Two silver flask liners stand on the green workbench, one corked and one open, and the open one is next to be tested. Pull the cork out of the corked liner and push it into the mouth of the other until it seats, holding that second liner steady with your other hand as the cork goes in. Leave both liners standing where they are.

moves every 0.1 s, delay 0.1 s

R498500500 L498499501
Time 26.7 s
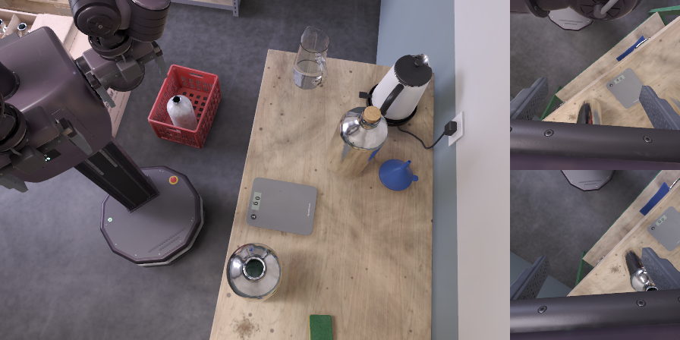C570 R409648306500600500582500557110e333608295 L435661354499600500582501557110e432623429

R499500500500501500500 L499499500500499501500
R501500501500502499500 L500498499500497503500e508502500
R505501501501505498500 L504495497499493509500e523510502
R512502501502508496500 L510492495497489517500e533516503
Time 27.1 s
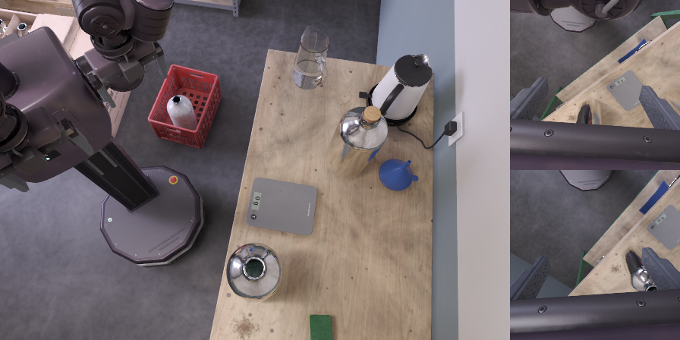C570 R410648306501600501584499554110e334608296 L436660353493600499579506562110e437625430

R518503501504511496500e512496519 L517490492495485523500
R521502501504513495500e510496527 L524489490493482525500
R520501500504514495500e509497527 L530491490491480525500
R518500500505514495500e510499520 L533493491489480524500e511513505
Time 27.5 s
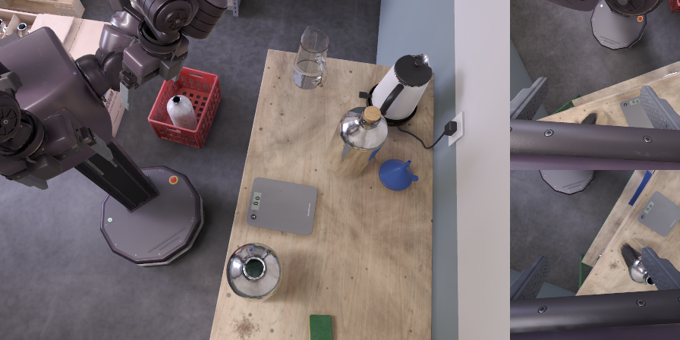C570 R420649306509599506593490536110e338606306 L447657349459589483551538577110e449634432

R518500498505514494500e511501513 L537496492488479522500e496501504
R518499497505514495500e509502507 L542501495486478521500e488495503
R519499498506514496500e505501501 L546506499485478519500e487493503
R520500498506513495500e503500500 L548511503485479516500e489497504
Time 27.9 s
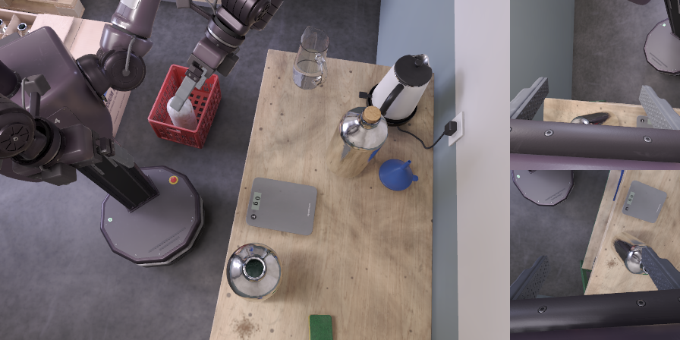C570 R429649305517598511597481514110e341607309 L466657346443565450508565576110e446634434

R520501498506513495500e503501500 L548516507485478514500e494502505
R520500499506514496500e505502498 L546520510486478514500e500504504
R520500499507514496500e507502496 L544524511486478513500e504505502
R520500498507513496500e506502495 L542528511485478512500
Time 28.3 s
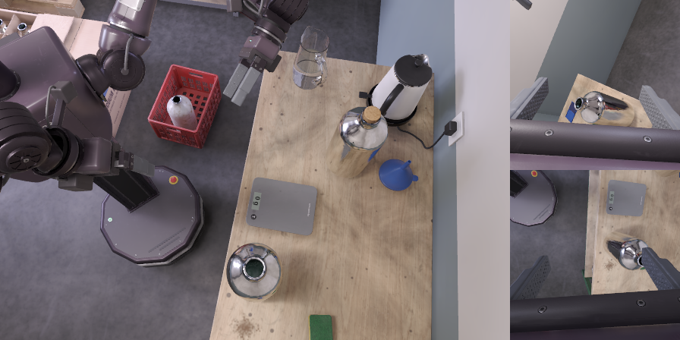C570 R439650304526595516596475492110e342607309 L488666350453538421470578555110e445636436

R519500498507513496500e505502493 L539531511485478512500
R519500499508513496500e505503493 L537532511485477513500
R519501500508513496500e506504492 L535533511485476514500
R519501500508513497500e507504491 L534534509485475514500
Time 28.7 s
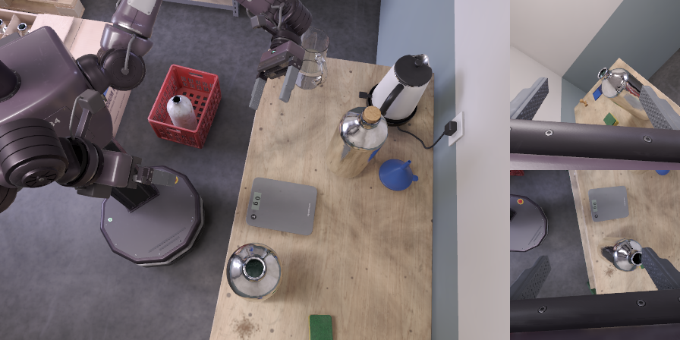C570 R449650303535591521591472470110e344608305 L506680355479510403440577521110e449643438

R519502501508512497500e508504490 L533533506485475515500
R519503501509512497500e508504491 L532530504485475517500
R519505501509513497500e508505490 L532526502485475518500
R519505501509512497500e508505490 L533522501486476518500
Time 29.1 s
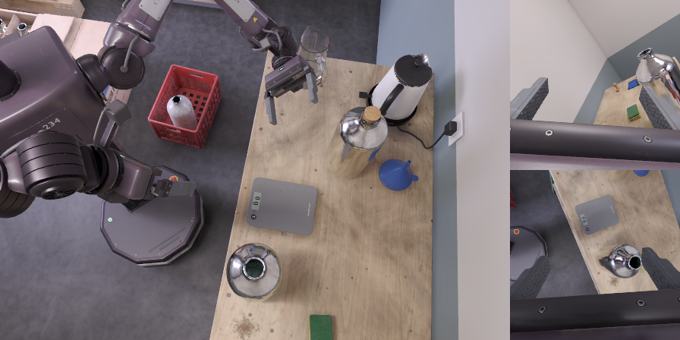C570 R458652303543587526582475449110e346610301 L521694357518487403422559478110e454652440

R517505503510512498500e509506489 L534518502488476519500
R517506504510512498500e509506488 L536514503489475521500
R517507504510511498500e509507488 L536512506491475522500
R516508505510511498500e510508488 L535510511493476522500
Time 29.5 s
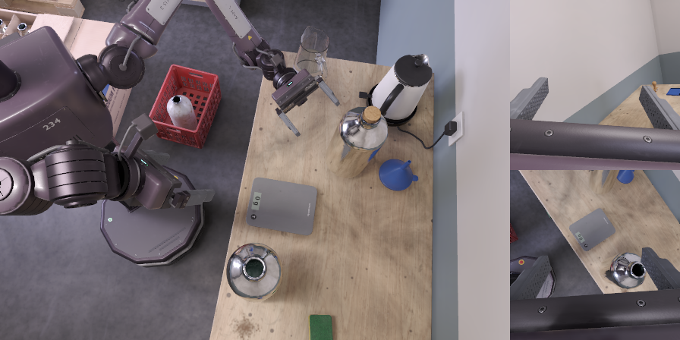C570 R467655304550581530571482432110e349612296 L538702358557484419424527441110e457657440

R515510506510511498500e509508489 L532508518495476521500
R514510507511511498500 L528506524498477520500
R513510507511510499500 L521505527500479518500
R511510507510509499500 L513505528501482514500
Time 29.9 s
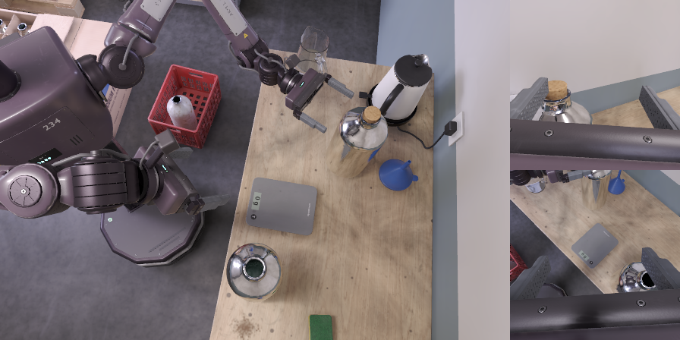C570 R475660307557575534559493419110e352615291 L551706367583503444444504417110e451652442

R508508506508507499500 L506504523502487510500
R505505504505505499500 L503502517502491507500
R502503503503503499500 L500501510501495504500
L499500504500498502500
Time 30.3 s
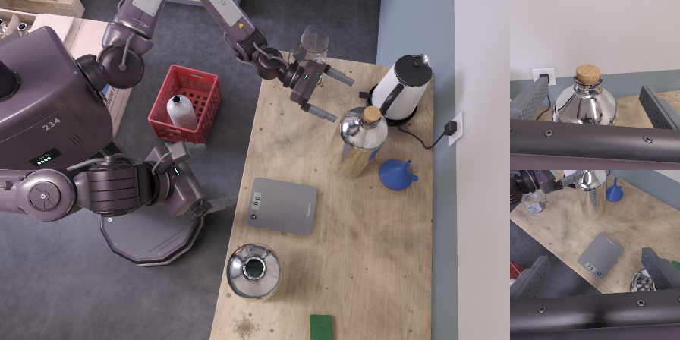C570 R478663309560571536552500414110e354617289 L553708375589514457457500410110e447648442

L499499501
R498499500500500500500
hold
hold
hold
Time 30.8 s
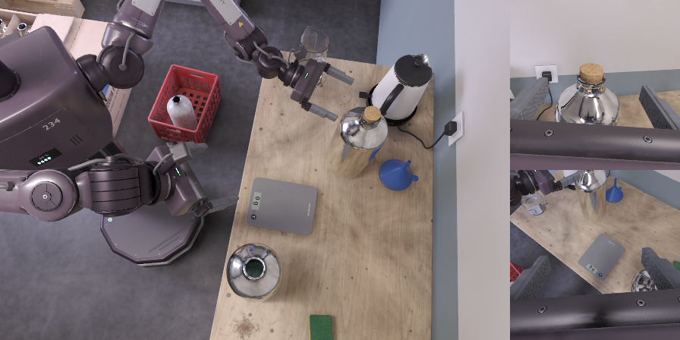C570 R478663309560571536551500414110e354617289 L553708375589514457457500410110e447648442

hold
R497499501 L497498501
R496498501 L496498501
R496498500 L496498500
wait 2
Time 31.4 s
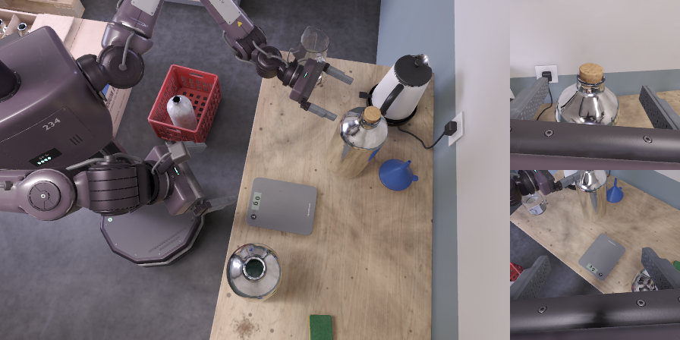C570 R477663309561571536551500414110e353617289 L553708375589514457457500410110e446648442

hold
L502501499500500500470
L506504498
L514510495
L521514492
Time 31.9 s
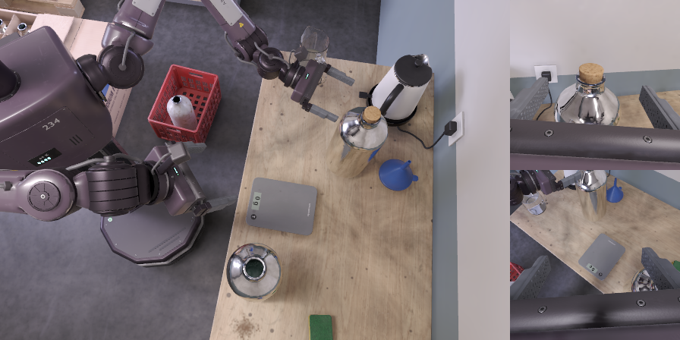C570 R477663309560571536551500414110e353617289 L555709375589514457457500410110e450650442

L525515490
L526514489
L524512490
L522509490
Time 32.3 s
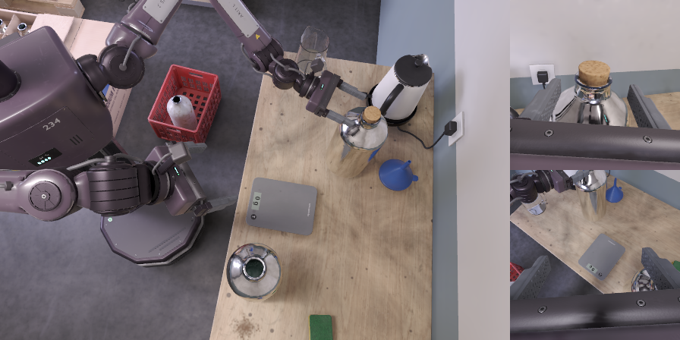C570 R478663309560571536551500414110e353617289 L567716370589514457457500410080e461659438

R496499501 L517505492
L511503495
L505500497
L501499499
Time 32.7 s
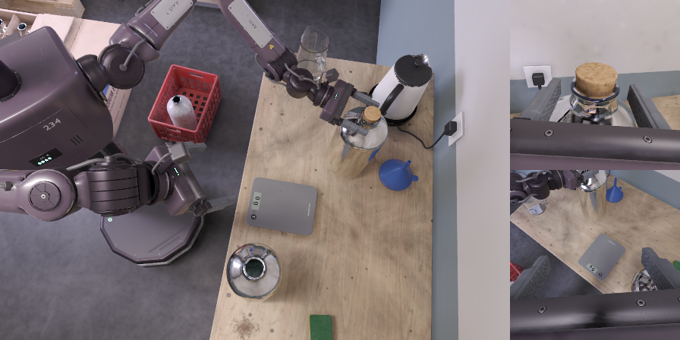C570 R478663309561571536551500414110e353616289 L575719366589514457457500410080e465663435

hold
hold
L498499500500500500460
L498499500500500499460
L498498500500500499460
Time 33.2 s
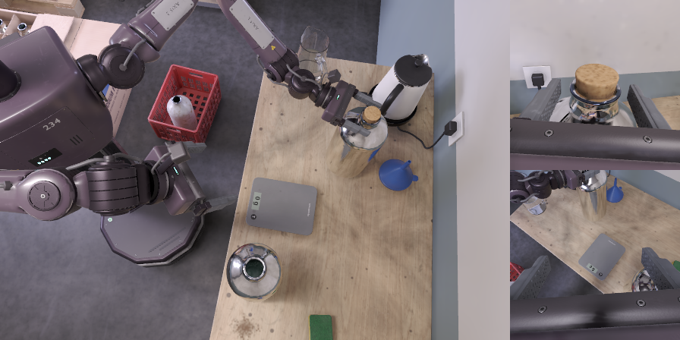C570 R477663309560571536551500414110e353616289 L575719366589514457457500410080e465664435

hold
L498499500500500500460
L498499500500500500460
L498498500500500500490
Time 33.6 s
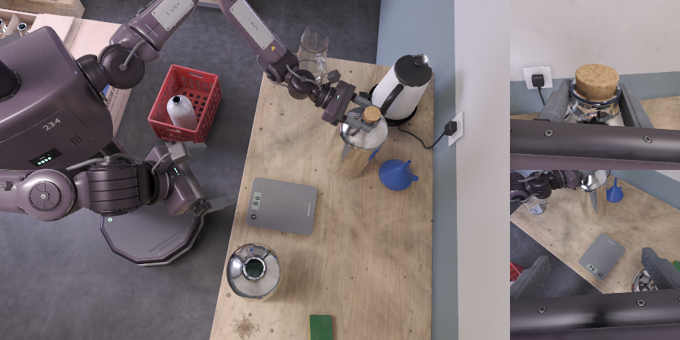C570 R478663309560571536551500414110e353616289 L575719366589514457457500410054e466664435

L498495500500500500490
L498491500500500500490
L497481500
L496471500e491496507
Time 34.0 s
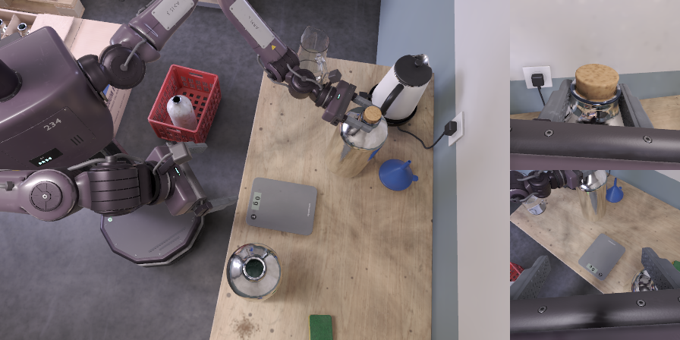C570 R478663309560571536551500414110e353616289 L575717366589515458457500410054e464662436

L490467496500503499500
L484469491500506499500
L476476485499509499500
L470483480499511499500
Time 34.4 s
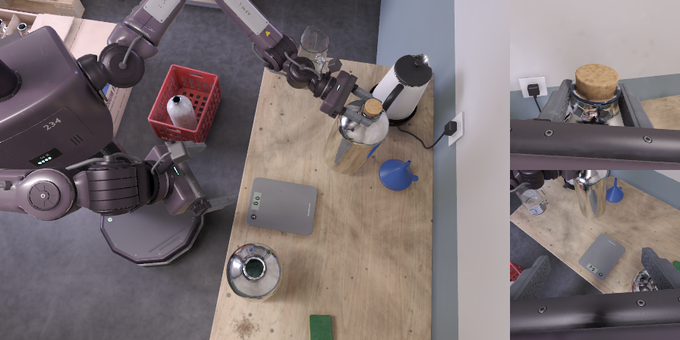C570 R477663309561571536551500414110e353616289 L569705362585515450450500414054e457657440

L465490477500513500500
L461495475501515500500
L459498474500516500500
L459498475500516499500
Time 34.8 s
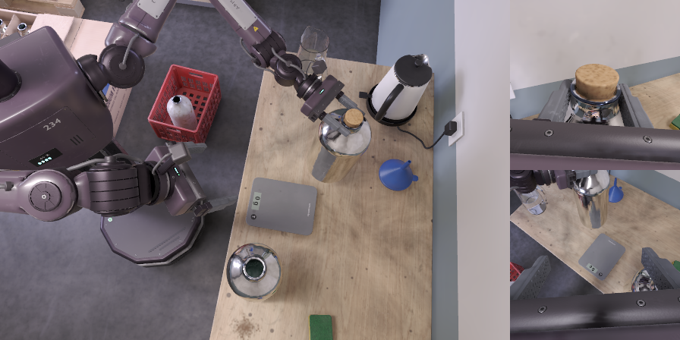C570 R478663309560571536551500414110e353616289 L553703351572517433432500427054e453653441

L459498476500516499500
R498501501500500500470 L459497475500516500500e497500501
R501505503 L459498475500516500500
R503509504 L459497475499516499500
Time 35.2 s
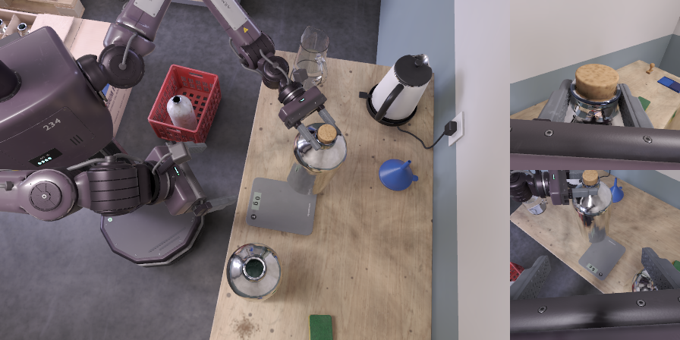C570 R478664309560571536551500414110e354617289 L535703341554517418416500445054e450651442

R505513505 L459498476499515499500
R506516506 L458498476500515500500
R506518507 L458498476500516500500
R505518507 L458497476499516499500
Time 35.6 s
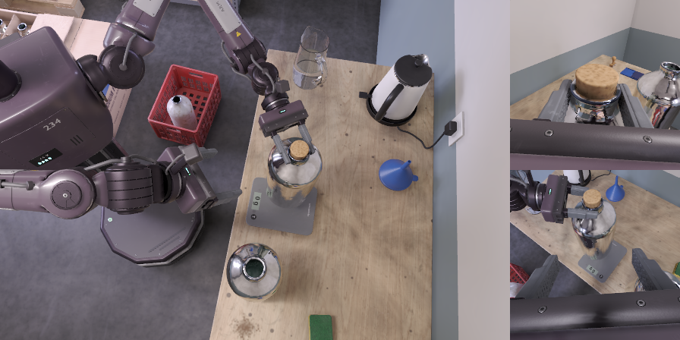C570 R482671312560571536552500414080e358619290 L518703330533517407406499466054e450650441

R506517507 L458497477498515499500
R506517507 L460498478499515500500
R506516507e514510498 L465498481499513500500
R506516507 L471498485499510499500
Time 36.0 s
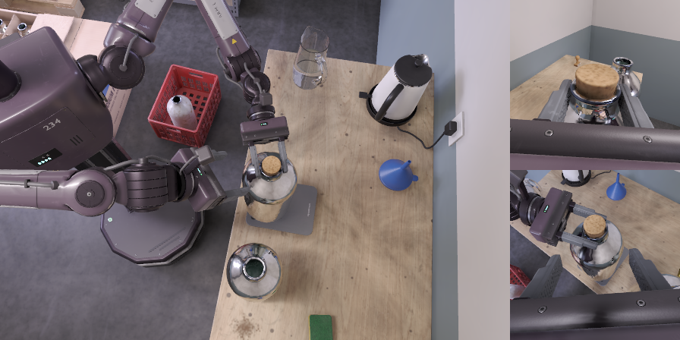C570 R485679315560571536551500414080e363622289 L501703320512515402401499488054e453651440

R504512505 L480498491499507499500
R501507503 L488498496500504500500
L494497499
R497499501 L496497500
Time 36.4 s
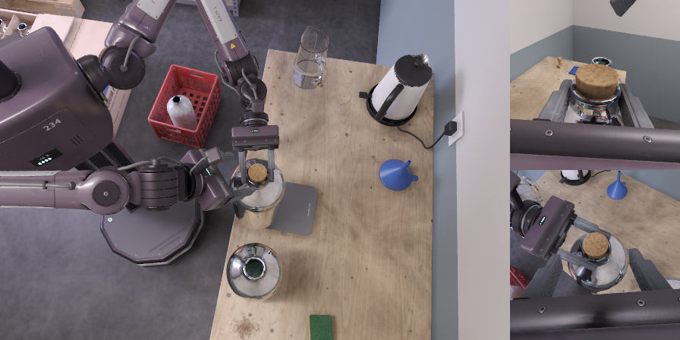C570 R488683316560571536551500414080e365624289 L496703317505515401400500495054e454651440

L497498500499500499500
L498498500
hold
hold
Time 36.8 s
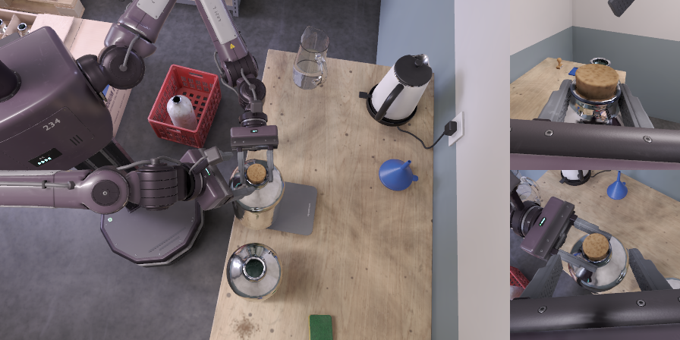C570 R487683316560571536551500414080e365624289 L496703317505514401400500495054e454652440

hold
Re503505496
Re503509489
Re504513484
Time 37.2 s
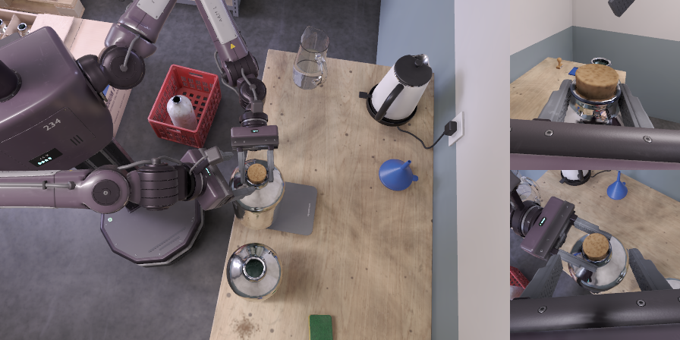C570 R487683316560571536551500414080e365625287 L496703317505514401400500495054e454652440

R498499500e505515483
Re506516484
Re507516486
Re508517487
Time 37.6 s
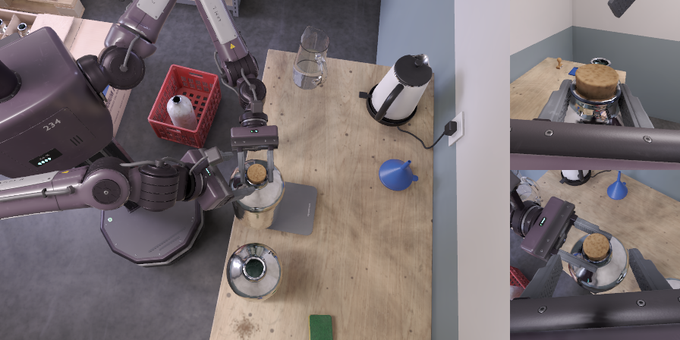C570 R487683316560571536551500414080e366631279 L496703317505514401400500495054e454652440

R498500501500500500490e509518489 Le502505501
R499503502e509514496
R503506504
R509513508
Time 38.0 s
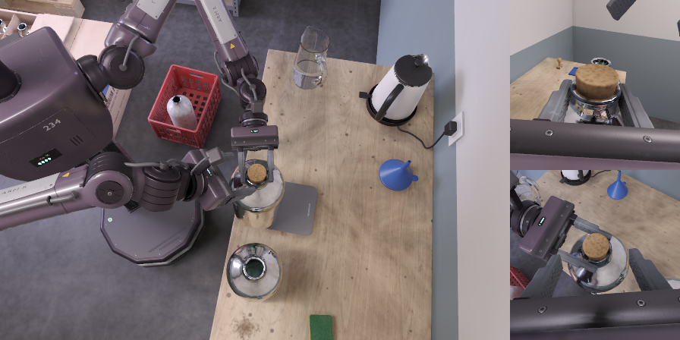C570 R489685317560571536551500414071e369636277 L496703317505514401400500495054e454653440

R513520511
R515521511
R514519510
R509514507
